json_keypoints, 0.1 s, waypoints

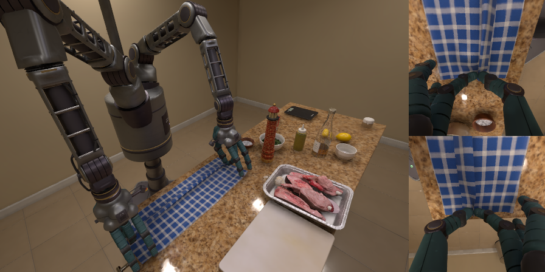R 118 -716 947, 4 -4 -100, 71 -71 6, 0, tips 0 -26 230, 37 124 232, 0 2 232, -37 124 232. L 543 -280 949, 5 -4 -100, -71 70 -6, 0, tips 0 18 232, 37 -124 232, 0 -9 235, -37 -124 232. Camera 466 -1155 1679, -4 84 -53, 100 1 -6
{"right": {"points": [113.0, -711.4, 1066.5, 110.9, -709.3, 946.1, 125.1, -723.4, 947.3], "thumb": [0.0, -25.9, 230.2], "index": [36.8, 124.1, 232.2], "middle": [0.0, 2.1, 232.0], "ring": [-36.8, 123.7, 232.2]}, "left": {"points": [537.9, -275.3, 1069.0, 536.3, -272.6, 948.7, 550.5, -286.6, 949.8], "thumb": [0.0, 17.8, 231.7], "index": [36.8, -123.9, 231.9], "middle": [0.0, -8.9, 235.1], "ring": [-36.8, -124.3, 232.4]}}

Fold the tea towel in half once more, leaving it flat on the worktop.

{"right": {"points": [99.8, -700.8, 1066.4, 98.4, -699.6, 946.0, 112.5, -713.7, 947.4], "thumb": [0.0, -12.4, 225.4], "index": [36.9, 124.9, 232.2], "middle": [0.0, -18.0, 221.6]}, "left": {"points": [525.3, -262.9, 1068.8, 526.0, -263.2, 948.4, 540.2, -277.2, 950.1], "thumb": [0.0, -0.4, 223.9], "index": [36.9, -124.3, 232.0], "middle": [0.0, 17.9, 221.3], "ring": [-36.9, -124.0, 232.5]}}
